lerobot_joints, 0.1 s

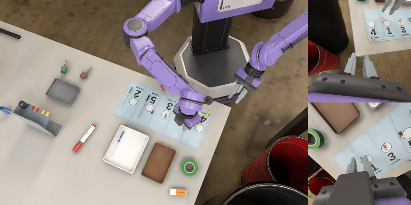R joints 106 55 76 84 -53 -111 127, 578 -361 49, 6 -13 -99, -89 -46 0, 22. L joints 122 7 61 94 93 39 22, 518 -136 60, 35 -48 -80, -81 -59 0, 22. Torso joints 586. Camera 914 -465 1152, -38 1 -92, 21 98 -7
{"right_j1.pos": 106.4, "right_j2.pos": 54.5, "right_j3.pos": 76.1, "right_j4.pos": 83.6, "right_j5.pos": -52.8, "right_j6.pos": -110.6, "right_j7.pos": 126.6, "right_grip.pos": 23, "left_j1.pos": 121.9, "left_j2.pos": 7.2, "left_j3.pos": 61.4, "left_j4.pos": 94.2, "left_j5.pos": 92.7, "left_j6.pos": 38.8, "left_j7.pos": 21.7, "left_grip.pos": 24, "t1.pos": 586.0}

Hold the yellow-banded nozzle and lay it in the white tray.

{"right_j1.pos": 104.3, "right_j2.pos": 55.2, "right_j3.pos": 75.8, "right_j4.pos": 84.5, "right_j5.pos": -55.2, "right_j6.pos": -107.9, "right_j7.pos": 127.8, "right_grip.pos": 16, "left_j1.pos": 121.9, "left_j2.pos": 7.2, "left_j3.pos": 61.5, "left_j4.pos": 94.1, "left_j5.pos": 92.8, "left_j6.pos": 38.9, "left_j7.pos": 21.6, "left_grip.pos": 24, "t1.pos": 585.9}
